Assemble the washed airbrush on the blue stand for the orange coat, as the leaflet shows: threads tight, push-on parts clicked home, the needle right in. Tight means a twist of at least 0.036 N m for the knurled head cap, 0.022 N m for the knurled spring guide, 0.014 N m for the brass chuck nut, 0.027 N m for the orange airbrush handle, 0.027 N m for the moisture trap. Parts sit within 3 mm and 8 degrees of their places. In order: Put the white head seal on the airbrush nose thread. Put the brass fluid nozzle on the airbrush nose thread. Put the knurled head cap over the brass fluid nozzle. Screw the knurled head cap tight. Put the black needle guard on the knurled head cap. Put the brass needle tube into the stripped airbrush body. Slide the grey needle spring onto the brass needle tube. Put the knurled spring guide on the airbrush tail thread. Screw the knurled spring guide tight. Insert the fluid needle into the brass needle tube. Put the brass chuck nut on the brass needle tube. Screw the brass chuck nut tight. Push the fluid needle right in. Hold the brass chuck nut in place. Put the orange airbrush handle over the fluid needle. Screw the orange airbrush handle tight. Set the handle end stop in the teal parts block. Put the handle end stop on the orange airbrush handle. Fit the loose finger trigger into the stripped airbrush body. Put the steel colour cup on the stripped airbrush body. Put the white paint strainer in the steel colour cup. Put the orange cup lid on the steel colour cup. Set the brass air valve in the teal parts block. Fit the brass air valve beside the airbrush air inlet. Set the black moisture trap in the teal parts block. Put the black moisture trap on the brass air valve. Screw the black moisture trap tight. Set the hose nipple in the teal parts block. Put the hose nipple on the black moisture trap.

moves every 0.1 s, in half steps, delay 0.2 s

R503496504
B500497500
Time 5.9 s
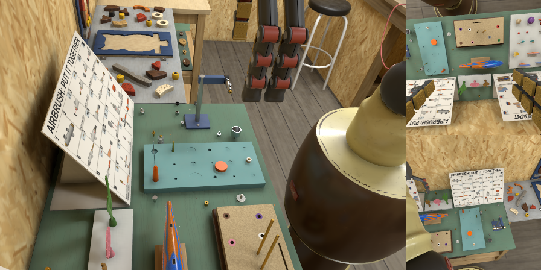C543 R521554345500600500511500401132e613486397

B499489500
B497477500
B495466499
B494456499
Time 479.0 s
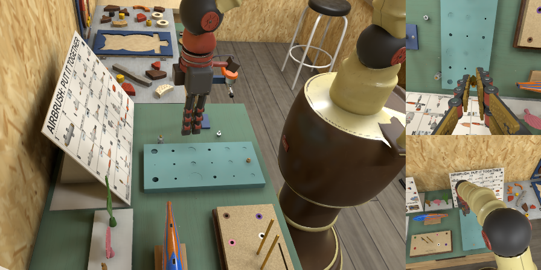C543 R506632406499600500526500404011e585501439

B497464500
B498480500
hold
hold
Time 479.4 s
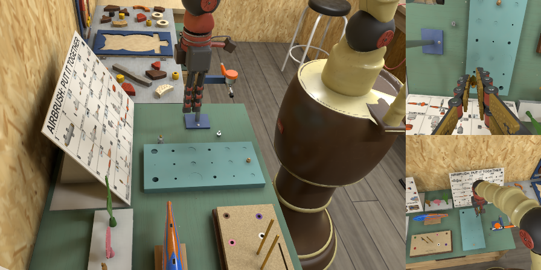C543 R506632426499600499526500404011e585501458

hold
hold
hold
hold
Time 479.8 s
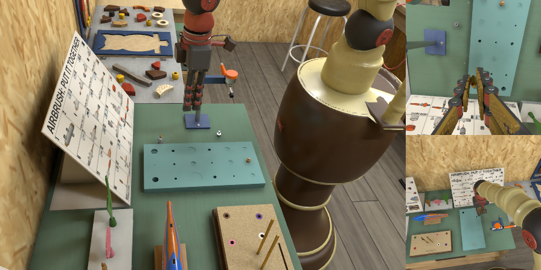C543 R506632426499600500526500404011e585501460

hold
hold
R506514496506480496500
R511532494514460493500
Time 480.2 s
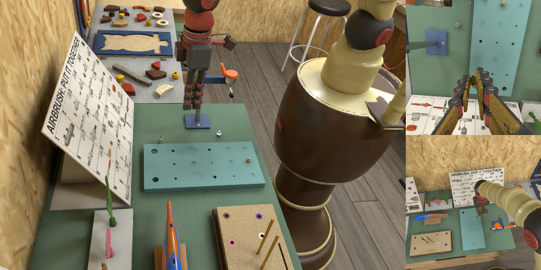C543 R506632427499600500526500404011e585501460

R518548489521442488500
R524550482524432487500
R530554479525426483500
R533558478525424483500
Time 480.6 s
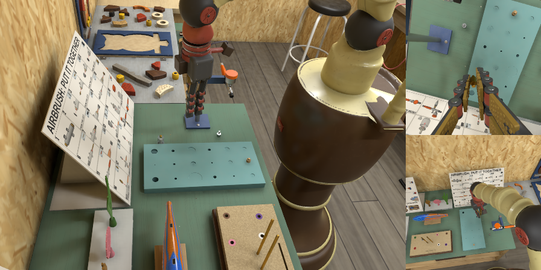C543 R507638425503600509548506413011e581505455

R531562477525424481500
R528564478525426481500
R519564482521434479500
R512560488518444480500
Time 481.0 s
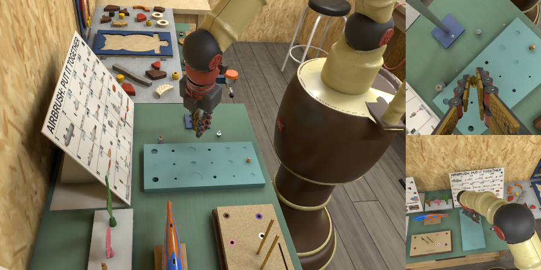C543 R513650420506596529587510451011e575513442

R504552495510464487500
R504540500505480494500
R503520504
hold
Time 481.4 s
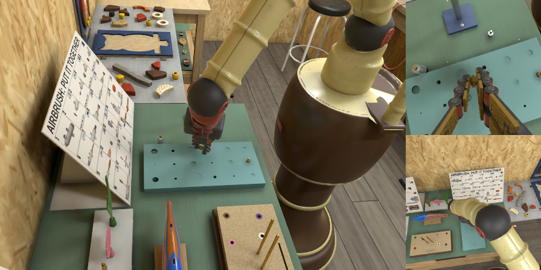C543 R516663417504590543599501489011e570524431

hold
hold
hold
R502498501
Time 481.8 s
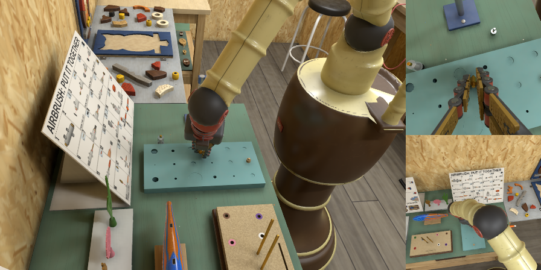C543 R516666417503590544600500492011e570525430

R501500503
R503500504
R503500504
hold
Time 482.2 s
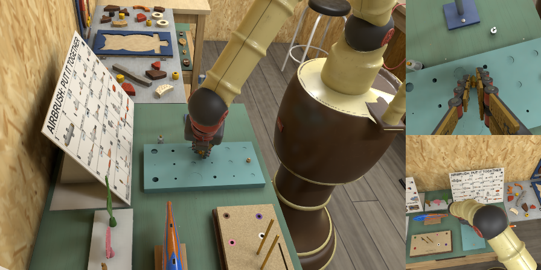C543 R516666417503590544600500492011e569526430

R502500501
R502500501
R501502503
R501496503
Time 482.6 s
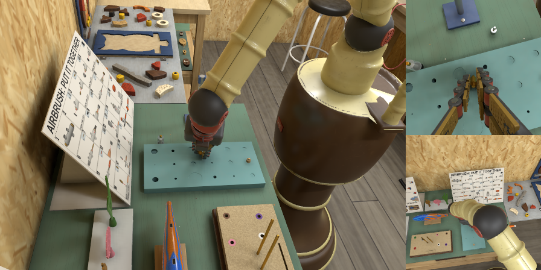C543 R516667417503590544600500492011e569526430

hold
hold
hold
hold
hold
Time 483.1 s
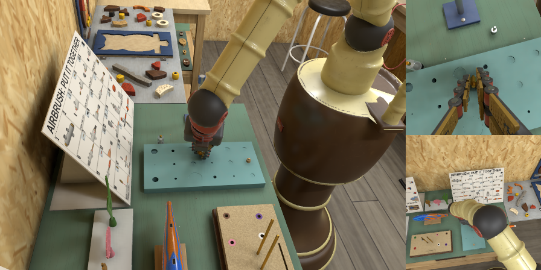C543 R515667417503590544600500492011e569526430

R503496504500500500513
hold
hold
hold
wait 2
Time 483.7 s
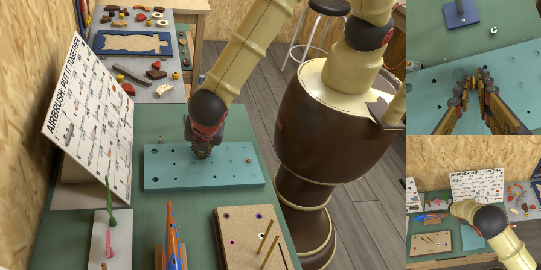C543 R516667417503590544600500492016e569526430

hold
R502496501494500499500
R502496496484500501500
R501494494474500503500
R502496490463500503500
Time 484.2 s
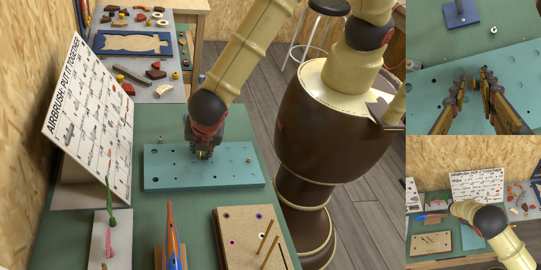C543 R516667417504590543600500492024e569526430

R502496490457500502500
R501492489456500504500
R498488490463500505500
R499488493470500503500
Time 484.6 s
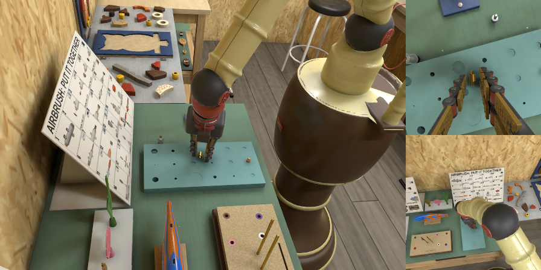C543 R516667415502598522600500492024e571519438

R500492496481500502500
hold
R502498501
hold
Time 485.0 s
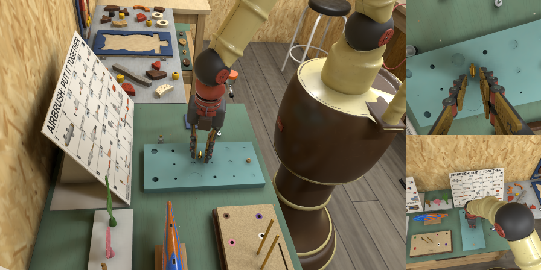C543 R515666413500600501600500492024e573515446

hold
R504506502
R503516499501502498500
R503516499
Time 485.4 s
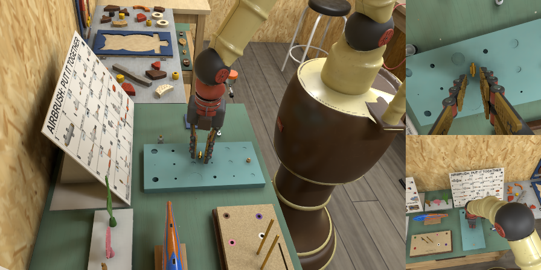C543 R515666413500600500600500492024e573515446

R500506500
R502498501497500501500
R503496504497500501476
hold
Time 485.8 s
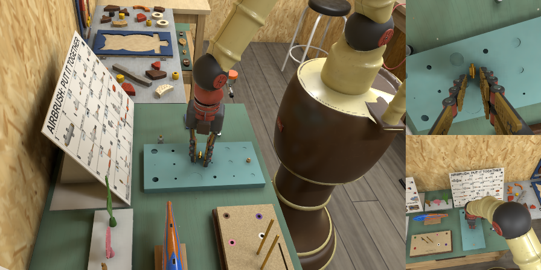C543 R515669413501600501600499491024e572517444

hold
R502496501
hold
hold
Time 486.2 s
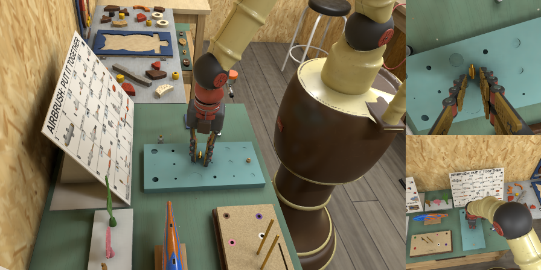C543 R515669413500600500600500491023e572517445

hold
hold
hold
hold
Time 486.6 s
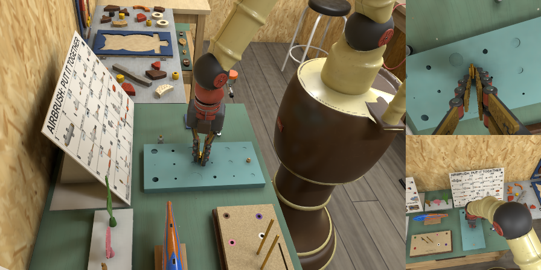C543 R515669413500600500600500491008e572517445

hold
hold
R501480503502498501500
R503464504505496503500
R505460504517490506500
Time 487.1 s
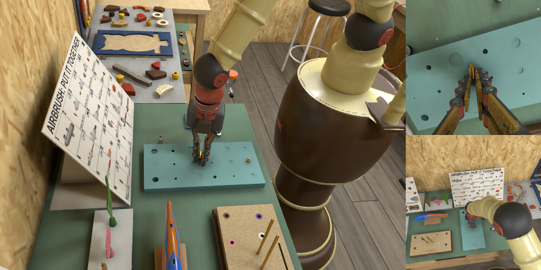C543 R515669413500600500600500491008e572517445

R513472510529482509500
R519480520540476514500
R524480533544474518500
R532480550548472520500
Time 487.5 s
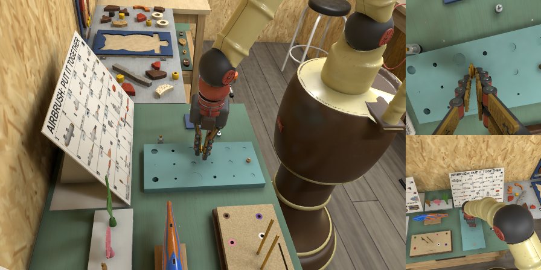C543 R516663414496599510600504498008e576514443

R536482565548472520500
R537484577547474522500
R535486585549476523500
R534484589549478523500
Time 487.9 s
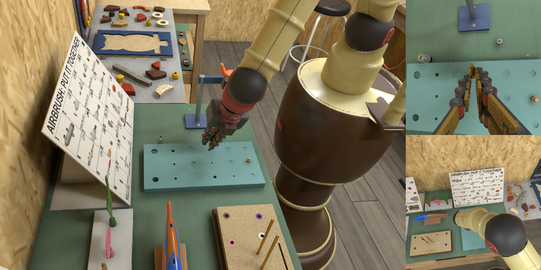C543 R522660422479590537597514520007e584513438

R535484587551480524500
R533482580551482524500
R535482572552482522500
R535480558552484522500
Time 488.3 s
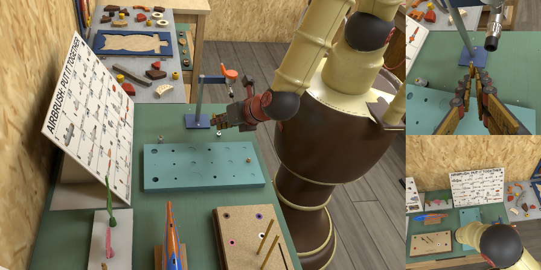C543 R528657439459570559590519540007e590516433

R533480548552486522500
R527480537552486522500
R520482529550488521500
R512486521546488519500
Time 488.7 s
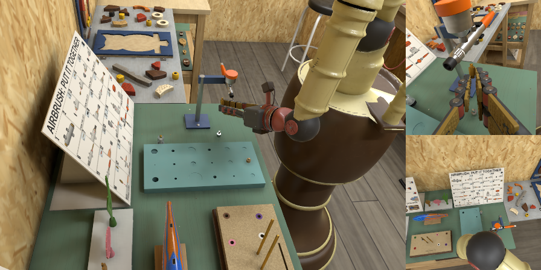C543 R534653450443539572582515556007e591525423

R505488518542490515500
R497488521530494512500
R489488524516496508500
R492492518505498503500
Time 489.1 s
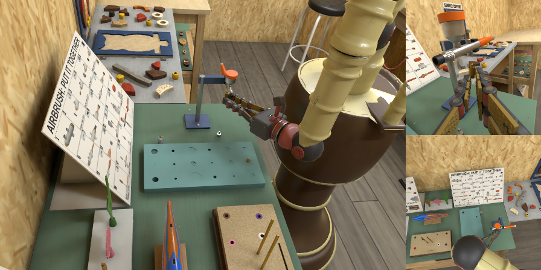C543 R537651454434508575575506566007e589541412

hold
hold
hold
hold
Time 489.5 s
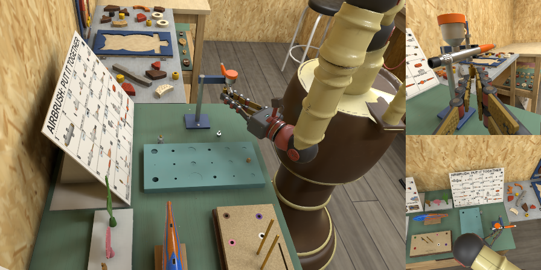C543 R535649458433501574574503567007e586545412

R500496500
R499494497499500502500
R500492496498500504500
hold
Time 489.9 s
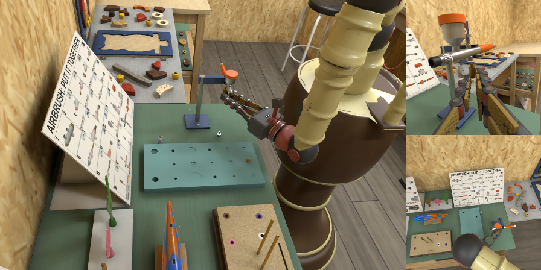C543 R535649457433501574574503567007e586545412

R502492501
hold
R504492502
R504492502
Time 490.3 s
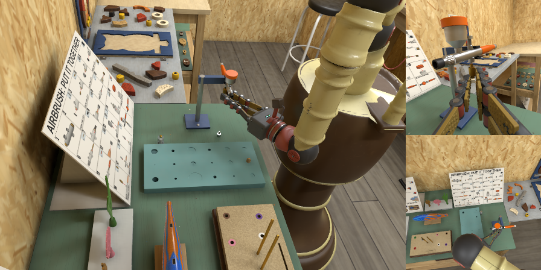C543 R535649456433500574574505567007e587544412

R502492501
R501494503
R501492503
hold
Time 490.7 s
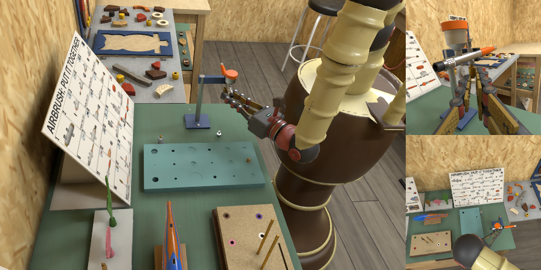C543 R535648456433500574574505567007e587544412

R501490503
R501488503
R501486503
hold
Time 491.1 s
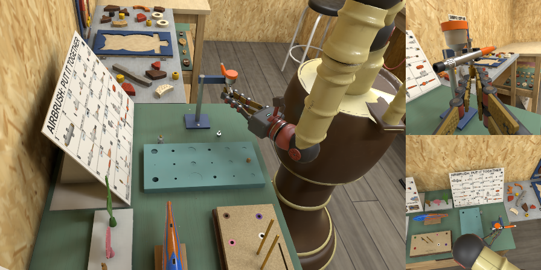C543 R535648456433501574574505567007e587543412

R499484502
R501496503502500501500
hold
hold
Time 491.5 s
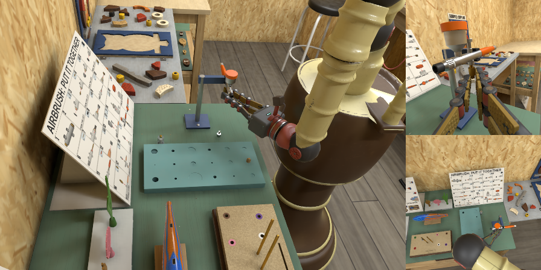C543 R535648456433502574574505567007e588542413

hold
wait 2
R499498502501500503500
R499500502
R500500500498500504500
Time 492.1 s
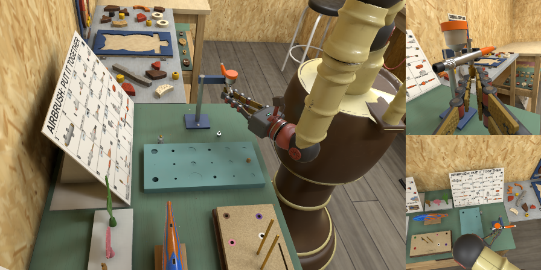C543 R535648456433501574574504567007e587543413

R502498501495500506500
hold
hold
R503498504498500499500
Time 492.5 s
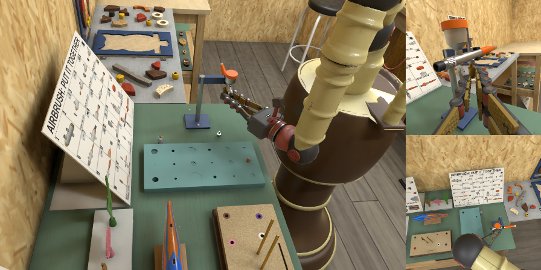C543 R535648456433500574574507567007e587544412

hold
hold
R502496501
R502494501
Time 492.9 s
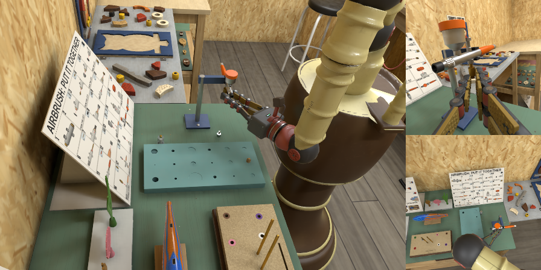C543 R535648456433501574574509567007e587544412

hold
R501492503
R501492503
R501490503
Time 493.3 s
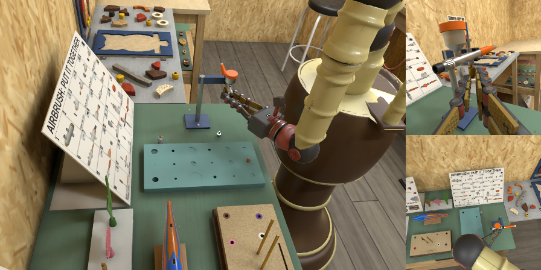C543 R535648456433501574574508567007e587543412

R501488503
R501486503
hold
R501484503
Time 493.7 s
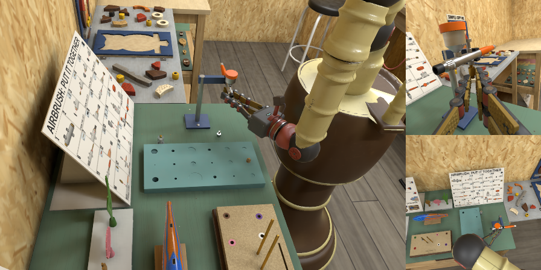C543 R535648456433502574574508566007e588542413

R501482503
R503496504500500500500
R501496503503500504500
hold
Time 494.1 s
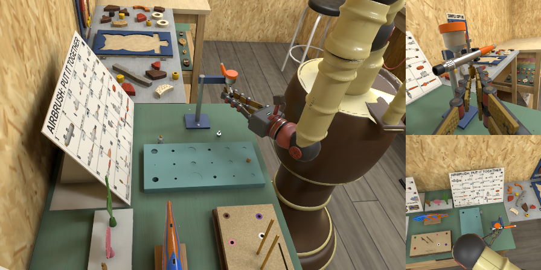C543 R535648456433503574574508566007e588541413

R501496503
hold
hold
R501498503501500503500
hold
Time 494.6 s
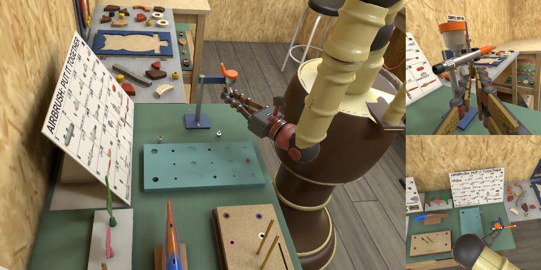C543 R535648456433502574574508566007e588543413

R502500501
R504498500
hold
hold
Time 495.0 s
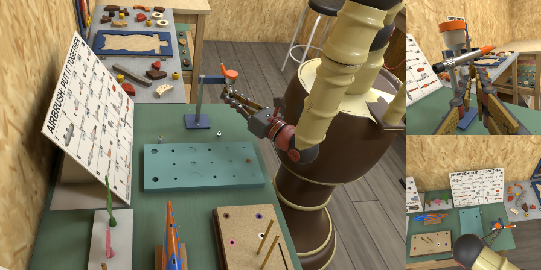C543 R535648456433500575574509566007e587544412

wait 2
R504494502
R504492502
hold
R504490502
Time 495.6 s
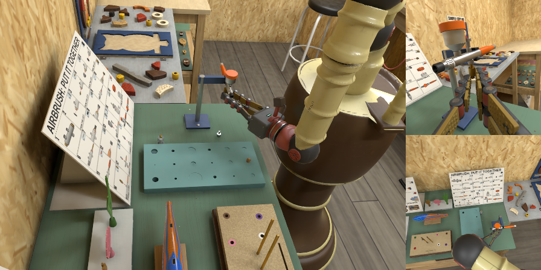C543 R535648456433501574574509567007e588543412

R504488502
hold
R503488504
R501488503
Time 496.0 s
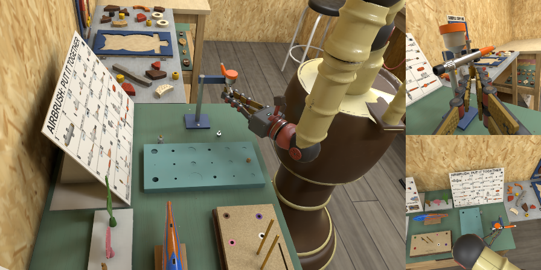C543 R535647456433502574574509566007e588542413

R501486503
hold
R501486503
R502486501
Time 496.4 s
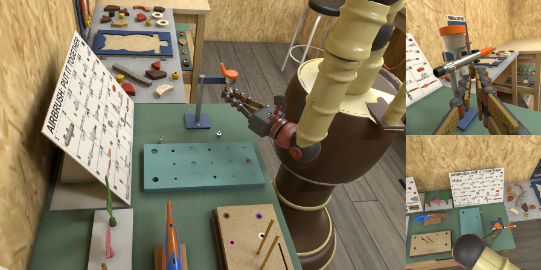C543 R535646456433502575574509566007e588541413

R502486501
hold
R501496503502500501500
hold
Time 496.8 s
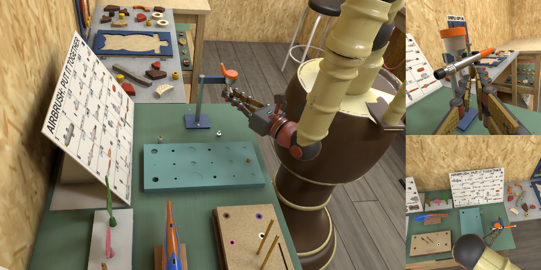C543 R535646456433502575574509566007e589540414

hold
hold
hold
hold
R501498503500500500500
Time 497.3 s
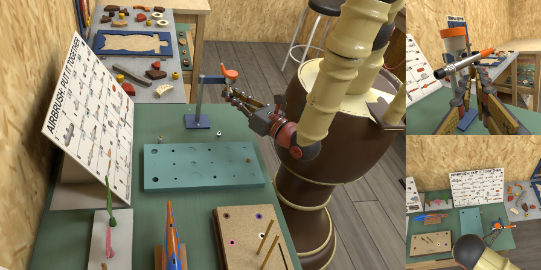C543 R535646456433502575574508566007e588541413

hold
hold
hold
R501498503500500500518
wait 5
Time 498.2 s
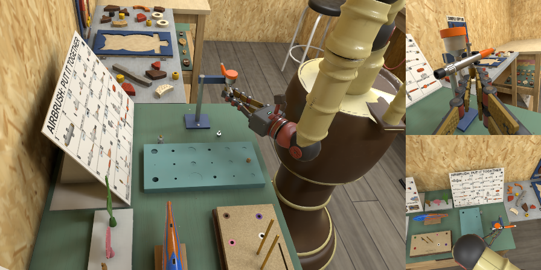C543 R535646456434502575575508566007e588541413

hold
R504496502
hold
hold
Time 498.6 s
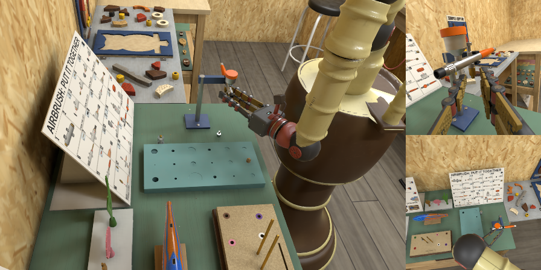C543 R535646456433502575575508566025e588541413

R515496487501498503500
R528496473500498500505
R530500470495498487500
R523504475489498473500
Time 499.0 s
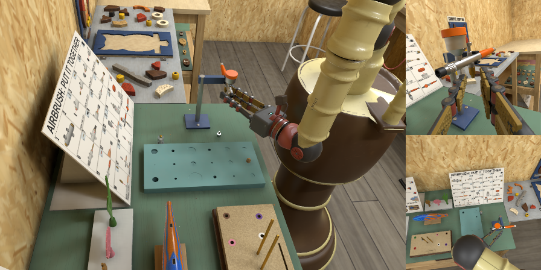C543 R537646454433501574574509567025e589541413

R517510473483498461500
R512518464477500454500
R496520452472502452500
R476520447467506453500
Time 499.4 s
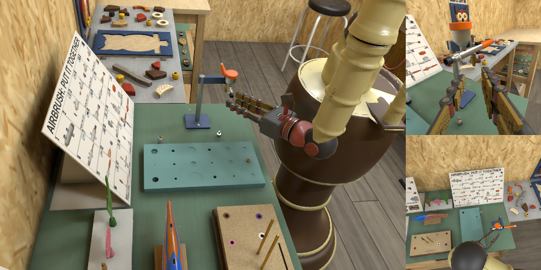C543 R541648448434520572574499568030e596533414

R449514448462510458500
R425508456459512461500
R407502472456516466500
R397498485454518472500
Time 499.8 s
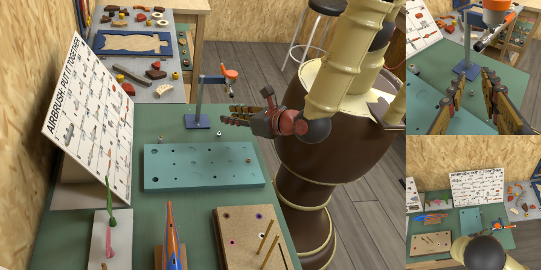C543 R535652437449555566575491565030e595519424

R395498497452520475500
R400498506448522478500
R409502515448524480500
R416506520449524481500
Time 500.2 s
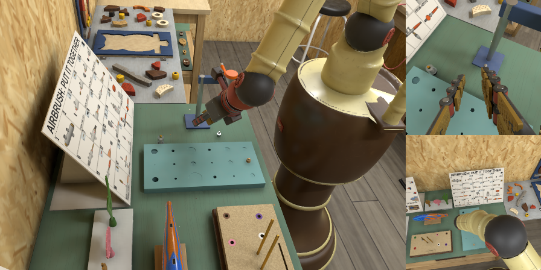C543 R513653434471582549582495557030e584512438

R426508521450524483500
R437510521450524483500
R451512519449522485500
R460512519449522485500
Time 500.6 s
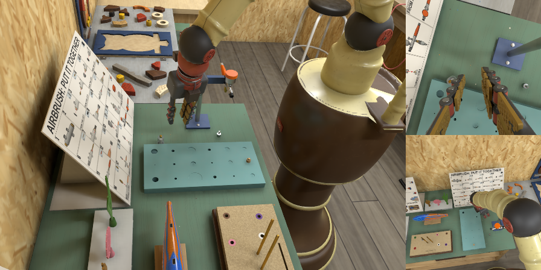C543 R496655438490597520591501542030e572511451

R470514517449522485500
R476514513448522484500
R484516506445520485500
R490514502447520486500
